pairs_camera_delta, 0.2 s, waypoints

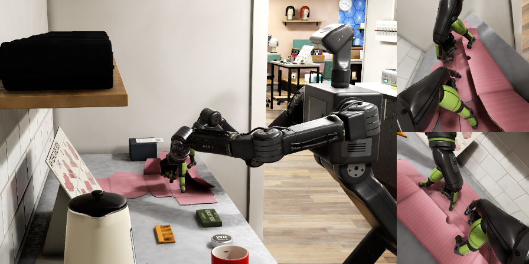R -68 132 2012, -16 98 13, -87 -7 -49, 38, tips 15 10 111, 15 81 113, 6 44 74, -10 40 66, -22 39 60. L -76 187 1909, -3 97 23, 36 23 -90, 79, tips 16 20 118, 15 -105 124, 6 -43 74, -10 -40 66, -21 -39 60. Base. Camera 576, 0 -98 -20

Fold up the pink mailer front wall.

R: position x=+8 y=+0 z=+2 rotation rx=-0.5 ry=-0.4 rz=+0.6 grip=-11 thumb thumb_x=-3 thumb_y=+11 thumb_z=+2 index index_x=+1 index_y=+0 index_z=+0 middle middle_x=+0 middle_y=+0 middle_z=+0 ring ring_x=+0 ring_y=+0 ring_z=+0 little little_x=+0 little_y=+0 little_z=+0 | L: position x=+4 y=+20 z=+2 rotation rx=-1.7 ry=+1.4 rz=-1.2 grip=-15 thumb thumb_x=+1 thumb_y=-4 thumb_z=+2 index index_x=+7 index_y=+14 index_z=+4 middle middle_x=+0 middle_y=+0 middle_z=+0 ring ring_x=+0 ring_y=+0 ring_z=+0 little little_x=+0 little_y=+0 little_z=+0 | base forward=+0 left=+0 turn_left=+0.0
